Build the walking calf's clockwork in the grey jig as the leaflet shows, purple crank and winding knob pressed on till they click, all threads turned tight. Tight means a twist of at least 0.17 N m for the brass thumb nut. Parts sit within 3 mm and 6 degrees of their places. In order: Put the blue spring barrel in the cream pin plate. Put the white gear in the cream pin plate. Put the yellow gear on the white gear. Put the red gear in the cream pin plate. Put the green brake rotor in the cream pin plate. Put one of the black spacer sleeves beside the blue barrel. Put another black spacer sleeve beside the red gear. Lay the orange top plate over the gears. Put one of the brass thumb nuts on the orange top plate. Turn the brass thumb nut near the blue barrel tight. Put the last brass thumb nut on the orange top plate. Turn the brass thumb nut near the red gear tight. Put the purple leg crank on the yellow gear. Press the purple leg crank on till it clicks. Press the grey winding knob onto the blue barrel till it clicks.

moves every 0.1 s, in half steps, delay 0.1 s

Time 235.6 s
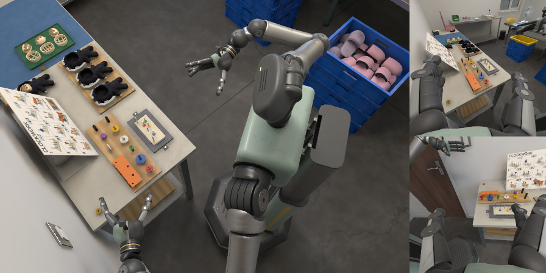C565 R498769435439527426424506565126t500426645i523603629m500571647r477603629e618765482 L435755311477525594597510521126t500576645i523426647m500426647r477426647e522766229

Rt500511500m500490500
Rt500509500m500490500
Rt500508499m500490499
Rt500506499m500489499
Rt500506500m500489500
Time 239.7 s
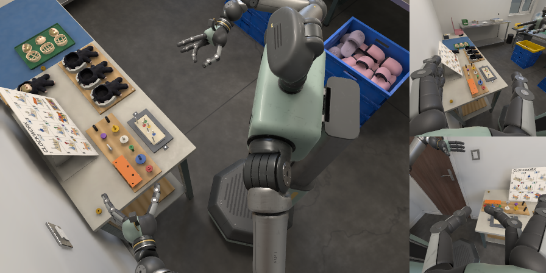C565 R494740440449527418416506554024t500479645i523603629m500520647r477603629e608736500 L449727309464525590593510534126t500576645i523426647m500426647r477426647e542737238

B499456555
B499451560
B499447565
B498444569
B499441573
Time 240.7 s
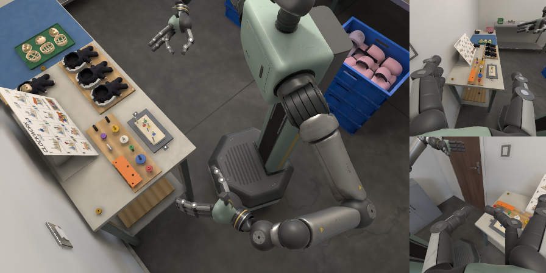C565 R472740453497527404400506505024t500479645i523603629m500520647r477603629e542736560 L497727317424525560564511576126t500576645i523426647m500426647r477426647e613737300

B500430586
B500431585
B500432583
B499433583
B499433583
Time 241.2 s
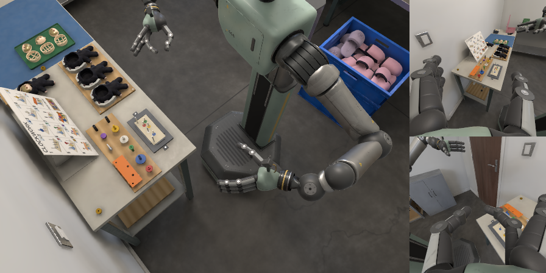C565 R455740455527527408404506473024t500479645i523603629m500520647r477603629e488736579 L523726334409525533536511593126t500576645i523426647m500426647r477426647e637737354

B499435581
B500435580
B500437577
B499440574
B499444570
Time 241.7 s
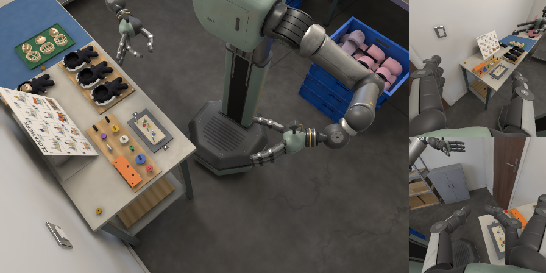C565 R438740451556527422418506443024t500479645i523603629m500520647r477603629e424736578 L542726358403525502504511599126t500576645i523426647m500426647r477426647e644737420

L502500498 B499447566
B499451561
B498454557
B498458552
B498462546
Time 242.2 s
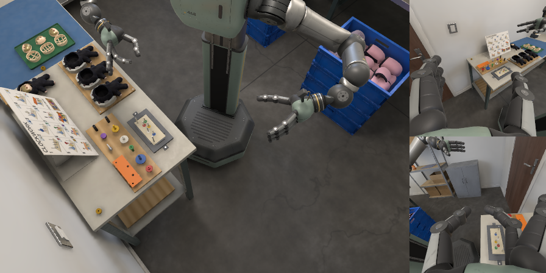C565 R428740445572527436433506426024t500479645i523603629m500520647r477603629e386736566 L550727378405525480482511598126t500576645i523426647m500426647r477426647e635737461

B499467541
B499472534
B499477529
B498482522
B499487516
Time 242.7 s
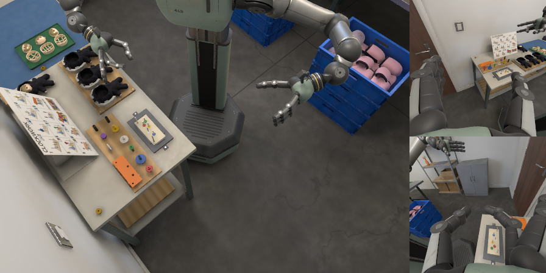C565 R423740441580527446442506418024t500479645i523603629m500520647r477603629e366736555 L552727389409526468470511595126t500576645i523426647m500426647r477426647e627737483

B499492510
R504498502
hold
hold
hold
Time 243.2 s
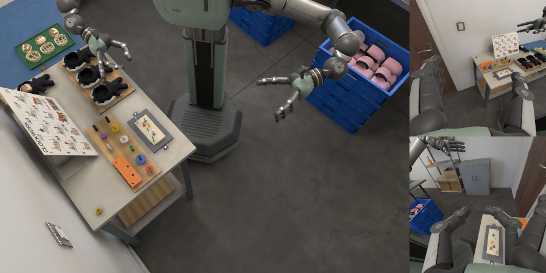C565 R423740440580527447444506417024t500479645i523603629m500520647r477603629e364736554 L553727391409525466468511594126t500576645i523426647m500426647r477426647e625737486

hold
hold
hold
R500500502
R500500498498500500500
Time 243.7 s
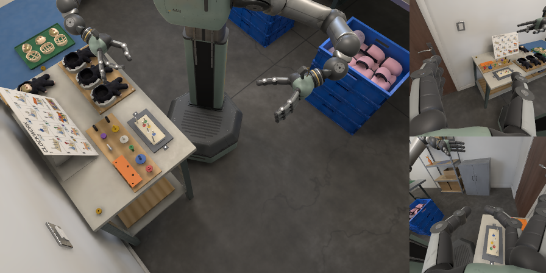C565 R423740440580527447444506417024t500479645i523603629m500520647r477603629e364736554 L553727391409525466468510594126t500576645i523426647m500426647r477426647e625737486

R500502494494500502500e500508494
R498506490492500504500e502514490
R496508486490500504500e502516486
R497510480488500504500e499518482
R499512478488500506500e499522480
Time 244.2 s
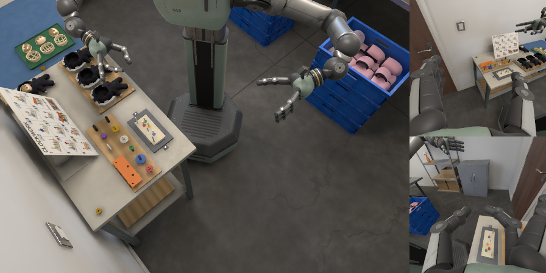C565 R422742436580526445444498417024t500479645i523603629m500520647r477603629e364740550 L553727391409525466468510594126t500576645i523426647m500426647r477426647e625737486

R499514474486500508500e499524474
R501518470482498509500e501528472
R505522468480498511500e503530468
R507524466482496513500e501528464
R511526464480496515500e499528456
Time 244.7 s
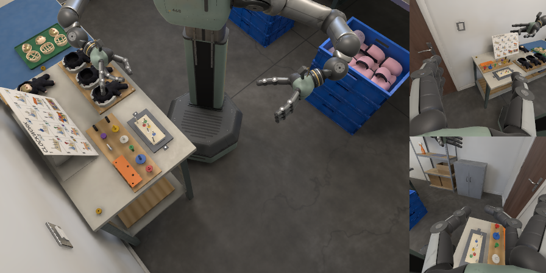C565 R423747427579524443447480418024t500479645i523603629m500520647r477603629e364747542 L553727391409525466468511594126t500576645i523426647m500426647r477426647e625737486

R515528459479494517500e498528454
R519530457479492519500e500528448
R523534457479492523500e500524444
R529538457477490525500e500522442
R533538457477486527500e498520436
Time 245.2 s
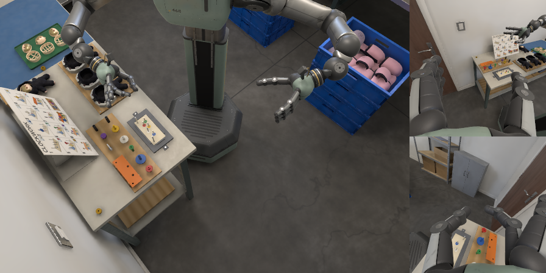C565 R429757415579527445460454421024t500479645i523603629m500520647r477603629e364754528 L553727391409525466468510594126t500576645i523426647m500426647r477426647e625737486

R537540457477484531500e498516432
R539542459475482533500
R539544461475480535500
R539546463475478537500
R539548467475476539500e498494428
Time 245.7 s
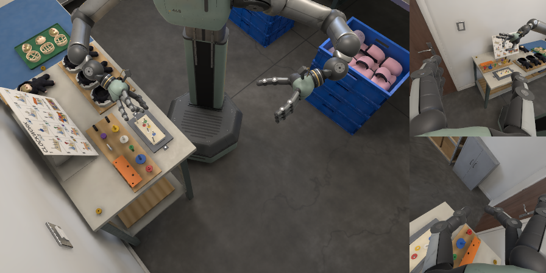C565 R440769403578539451492429430024t500479645i523603629m500520647r477603629e364757508 L553727391409525466468510594126t500576645i523426647m500426647r477426647e625737486

R535550469475474543500e494486428
R529550471473472545500e496484428
R523548473475472545500e500482430
R515548475475470545500e500476430
R507548478478468547500e500472434
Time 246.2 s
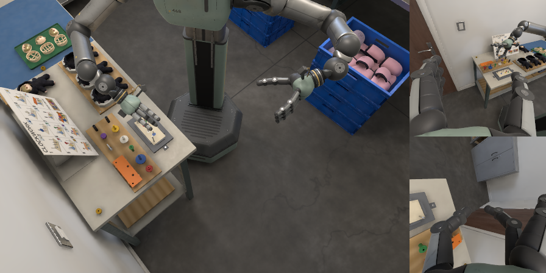C565 R447782396571557459534420450024t500479645i523603629m500520647r477603629e363754493 L553727391409525466468510594126t500576645i523426647m500426647r477426647e625737486

R499548480478468547500e500468438
R489544480479470545500e500466444
R479540481481470545500e500464446
R473536481483470545500e500464448
R469532483485472542500e500464454
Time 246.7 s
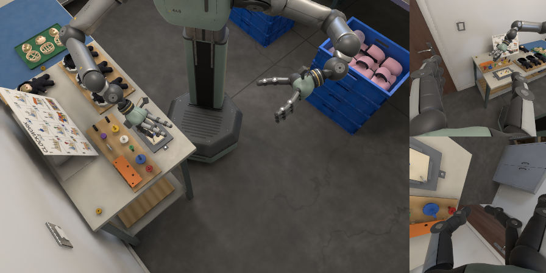C565 R444795390554576465576438482024t500479645i523603629m500520647r477603629e363745477 L553727391409525466468510594126t500576645i523426647m500426647r477426647e625737486

R463526481485472542500e503466460
R459520483487474538500e503464464
R458518485489476536500e501464468
R458514485491480532500e501470474
R460510487493482528500e503472476
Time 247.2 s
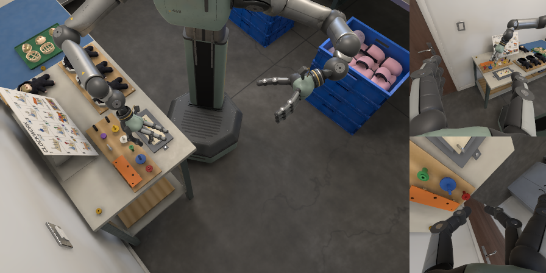C565 R433803384530589465595472512024t500479645i523603629m500520647r477603629e363734465 L553727391409525466468510594126t500576645i523426647m500426647r477426647e625738486

R462506489495486524500e503476480
R468502491497488520500e503480482
R476502493497490516500e504486486
R482500495496494512500e502488490
R488500498498496508500
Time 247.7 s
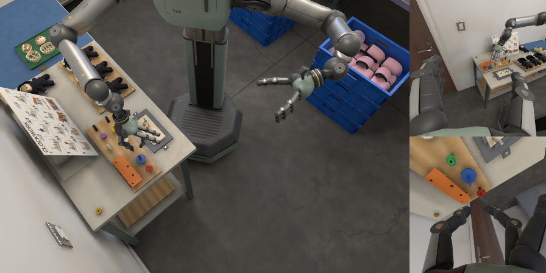C565 R425804381518592465597490523024t500479645i523603629m500520647r477603629e364729462 L553727391409525466468510594126t500576645i523426647m500426647r477426647e625738486

hold
hold
R498514502
R498534502
R498550504
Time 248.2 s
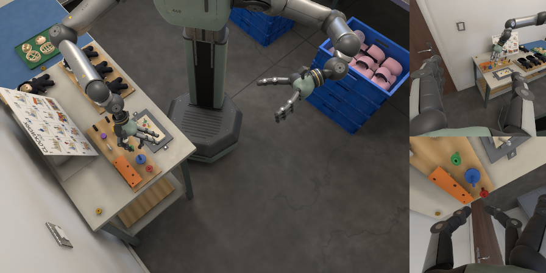C565 R424807381517592465597491524024t500479645i523603629m500520647r477603629e364729461 L553727391409525466468510594126t500576645i523426647m500426647r477426647e625738486

R498556504
R498550502
R498536502
R500518502
hold
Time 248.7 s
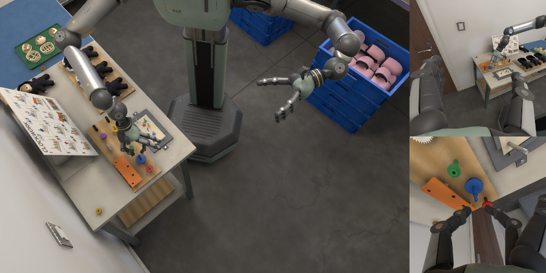C565 R424820381517592465597491524024t500479645i523603629m500520647r477603629e366735463 L553727391409525466468510594126t500576645i523426647m500426647r477426647e625738486

hold
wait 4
R496510500500500498500
R496524500500498496500
R496538500
R498544502
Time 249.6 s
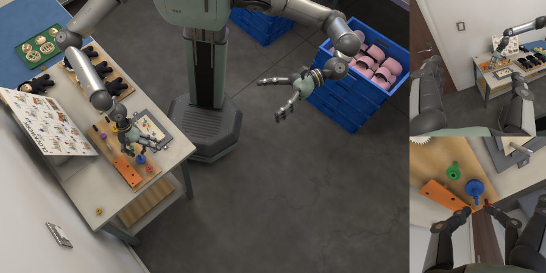C565 R424822380518592465597490524024t500479645i523603629m500520647r477603629e366736463 L553727391409525466468510594126t500576645i523426647m500426647r477426647e625738486

R498542502
R498532502t500503500m500498500
R500518504t500506500m500495500
hold
Rt500506500m500495500
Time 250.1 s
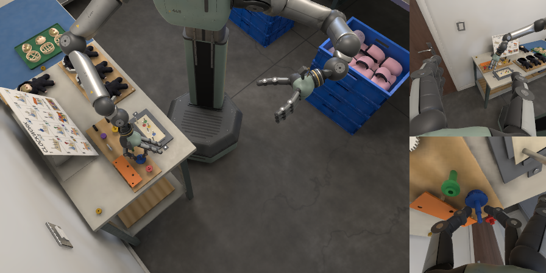C565 R424832380519592465596489524020t500481645i523603629m500518647r477603629e368740463 L553727391409525466468510594126t500576645i523426647m500426647r477426647e625738486

Rt500506500m500495500
Rt500506500m500495500
Rt500506500m500495500
Rt500503499m500496499
Rt500505497i500497503m500491496r500497503
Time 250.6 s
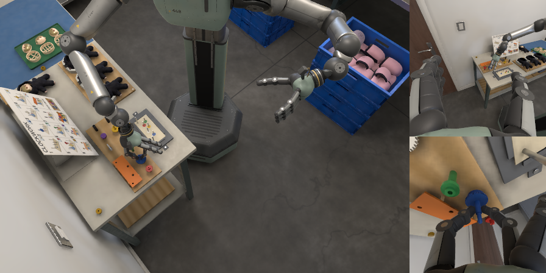C565 R424831380519592465596490524008t500488646i523603629m500513648r477603629e368740463 L553727391409525466468510594126t500576645i523426647m500426647r477426647e625738486

R498496502t500508496i500494505m500486494r500494505
R498486502t500508496i500494505m500486494r500494505
R500470502t500510496i500494505m500486494r500494505
R500452504i500494505r500494505
R502440512t500509496i500494505r500494505
